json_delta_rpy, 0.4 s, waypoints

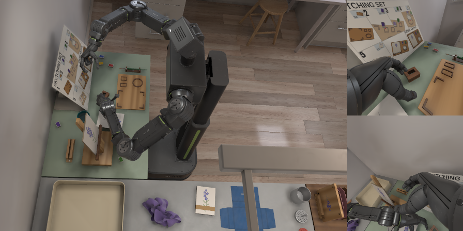R 497 -32 401, -35 78 -51, 94 25 -25, 45, tips 12 10 105, 20 68 105, 5 68 106, -8 34 55, -18 33 50. L 435 -39 91, -32 -44 -84, -85 52 5, 54, tips 13 -6 105, 20 -72 105, 5 -73 105, -9 -34 55, -18 -33 50. Base. Camera 286 855 1712, -13 -44 -89, -99 1 14

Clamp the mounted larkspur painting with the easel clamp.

{"right": {"position": {"x": -0.2, "y": 0.4, "z": 0.2}, "grip": 0.55, "thumb": {"thumb_x": 0.1, "thumb_y": -0.1, "thumb_z": 0.0}, "index": {"index_x": -0.1, "index_y": -0.2, "index_z": -0.1}, "little": {"little_x": 0.5, "little_y": 0.1, "little_z": -0.5}}, "left": {"position": {"x": 41.7, "y": -38.4, "z": -24.0}, "rotation": {"roll": 3.2, "pitch": -5.7, "yaw": 7.3}, "thumb": {"thumb_x": -0.3, "thumb_y": -0.4, "thumb_z": -0.1}, "index": {"index_x": 0.0, "index_y": -0.2, "index_z": 0.0}, "middle": {"middle_x": 0.0, "middle_y": 0.3, "middle_z": 0.0}, "ring": {"ring_x": 0.0, "ring_y": 0.0, "ring_z": 0.1}, "little": {"little_x": 0.2, "little_y": 0.0, "little_z": 0.0}}, "base": {"forward": -0.4, "left": 0.0, "turn_left": 0.0}}
